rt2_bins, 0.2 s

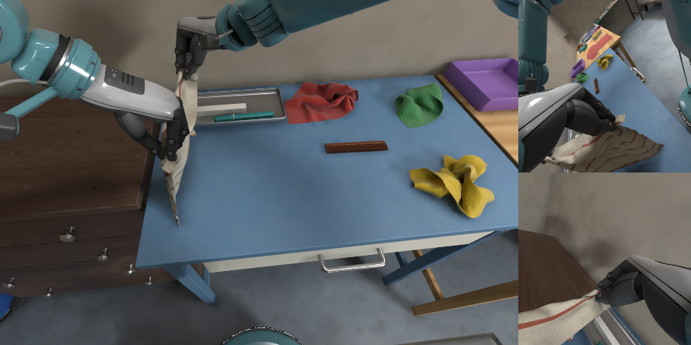R 645 96 982, 5 47 -88, 80 50 31, 0, tips 15 41 125, 23 51 126, 4 47 126. L 437 107 977, 2 0 -100, -17 98 0, 0, tips 16 -38 126, 24 -49 125, 4 -48 126. Base. Head -6 54. Camera 178 -7 1262, 58 -6 -81, -10 -99 0

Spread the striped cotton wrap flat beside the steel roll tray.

0 128 110 113 128 128 128 255 128 128 128 128 128 128 128 128 128 128 111 113 128 128 128 255 128 128 128 128 128 128 128 128 128 128 128 128 128 128
